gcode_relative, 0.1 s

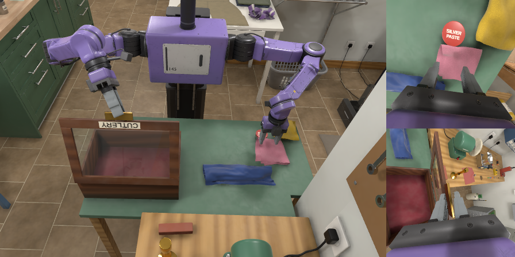R 570 -188 384, 59 40 -70, 76 1 65, 20. L 392 356 72, 0 0 -100, -1 100 0, 53. Base. Camera 1131 8 931, -68 2 -73, -1 100 4

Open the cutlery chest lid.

T1 G91 G1 X2.8 Y0.3 Z0.5 A-0.5 B0.5 C-0.4 S20.0
